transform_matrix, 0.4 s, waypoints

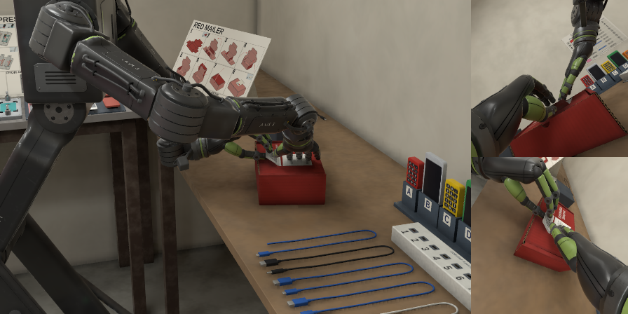R 506 -122 858, 0 1 -100, 17 99 1, 31, tips 55 104 74, 27 144 97, 5 156 98, -18 146 96, -40 123 85. L 453 -24 898, 88 -2 -47, -47 1 -88, 4, tips 15 -37 125, 21 -56 125, 4 -56 125, -13 -56 122, -28 -58 109. Base. Camera 357 -1595 1471, 2 94 -35, 100 -2 -1
right matrix: -0.986 0.168 -0.003 0.506 0.168 0.986 0.013 -0.122 0.005 0.012 -1.000 0.858; gripper: 0.031; thumb: 0.055 0.104 0.074; index: 0.027 0.144 0.097; middle: 0.005 0.156 0.098; ring: -0.018 0.146 0.096; little: -0.040 0.123 0.085
left matrix: -0.020 -0.468 0.883 0.453 -1.000 0.009 -0.018 -0.024 0.001 -0.884 -0.468 0.898; gripper: 0.004; thumb: 0.015 -0.037 0.125; index: 0.021 -0.056 0.125; middle: 0.004 -0.056 0.125; ring: -0.013 -0.056 0.122; little: -0.028 -0.058 0.109
base: 0.000 0.000 0.000

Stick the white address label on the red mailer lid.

right matrix: -0.986 0.166 -0.008 0.505 0.166 0.986 0.000 -0.121 0.008 -0.001 -1.000 0.852; gripper: 0.030; middle: 0.005 0.153 0.103; ring: -0.017 0.145 0.098; little: -0.040 0.123 0.084
left matrix: -0.021 -0.469 0.883 0.454 -1.000 0.008 -0.019 -0.024 0.002 -0.883 -0.469 0.898; gripper: 0.003; little: -0.028 -0.057 0.109
